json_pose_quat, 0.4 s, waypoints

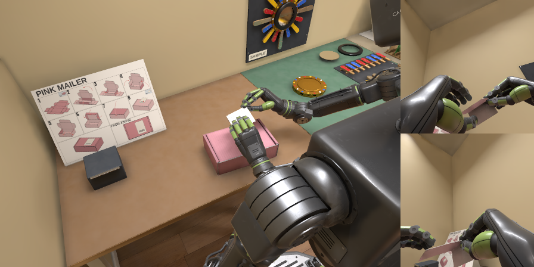R 515 -10 181, 10 98 -15, 56 7 83, 0, tips 15 42 124, 22 50 126, 4 47 124, -13 47 122, -28 49 110. L 447 33 166, 96 -22 -18, -24 -25 -94, 30, tips 15 -24 125, 21 -69 125, 4 -69 125, -13 -70 121, -27 -72 109. Base. Camera -115 400 786, 67 -25 -70, -41 -91 -8
{"right": {"position": [0.515, -0.010, 0.181], "rotation": [0.154, -0.256, -0.713, -0.634], "gripper": 0.000, "thumb": [0.015, 0.042, 0.124], "index": [0.022, 0.050, 0.126], "middle": [0.004, 0.047, 0.124], "ring": [-0.013, 0.047, 0.122], "little": [-0.028, 0.049, 0.110]}, "left": {"position": [0.447, 0.033, 0.166], "rotation": [0.321, -0.564, 0.523, -0.552], "gripper": 0.030, "thumb": [0.015, -0.024, 0.125], "index": [0.021, -0.069, 0.125], "middle": [0.004, -0.069, 0.125], "ring": [-0.013, -0.070, 0.121], "little": [-0.027, -0.072, 0.109]}, "base": [0.000, 0.000, 0.000]}

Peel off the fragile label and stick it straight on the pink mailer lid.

{"right": {"position": [0.514, -0.010, 0.181], "thumb": [0.017, 0.049, 0.122], "index": [0.021, 0.044, 0.123], "middle": [0.004, 0.043, 0.121]}, "left": {"position": [0.447, 0.033, 0.167], "gripper": 0.024, "thumb": [0.015, -0.031, 0.125], "index": [0.021, -0.065, 0.125], "middle": [0.004, -0.064, 0.125], "ring": [-0.013, -0.066, 0.121], "little": [-0.027, -0.067, 0.109]}}
